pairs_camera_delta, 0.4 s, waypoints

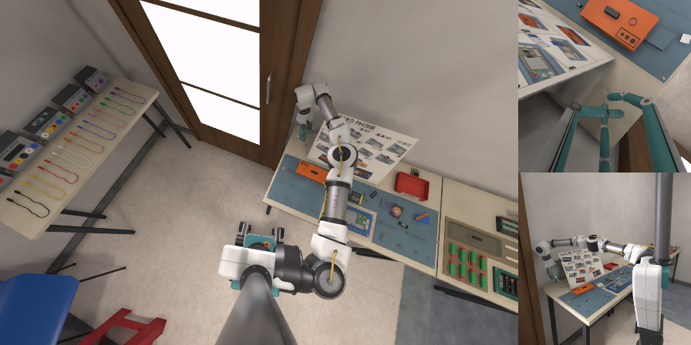R 277 -202 1024, 26 51 82, -91 -15 38, 27, tips 0 34 176, 11 6 200, -11 7 200. Base. Camera 946, 0 -36 -93

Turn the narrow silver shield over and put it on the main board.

position x=+6 y=+8 z=+9 rotation rx=+3.9 ry=+11.1 rz=+15.0 grip=-1 thumb thumb_x=+0 thumb_y=-1 thumb_z=+0 index index_x=-1 index_y=-1 index_z=-1 middle middle_x=+0 middle_y=+0 middle_z=+0 | base forward=+0 left=+0 turn_left=+0.0
